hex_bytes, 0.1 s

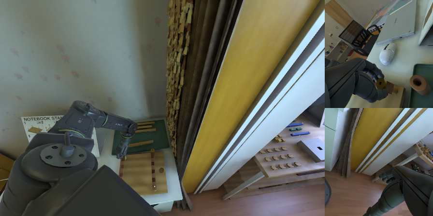R 311 863 -94, -3 100 -9, 31 10 94, 81, tips 13 -10 103, 18 89 104, 3 90 105, -11 90 102, -24 88 86. L -244 757 367, 0 100 0, 51 0 86, 22, tips 12 -21 104, 21 -56 105, 5 -57 105, -8 -35 47, -18 -35 43. Base. Head 35 45. Camera 1596, 0 70 71, 100 0 0

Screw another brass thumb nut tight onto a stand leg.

8008008008008008000008008008008008008008008008008008008008008008008008008007FF80453C9BE8008168007F97EB8008007F080080180481E80280D81B800800800800800
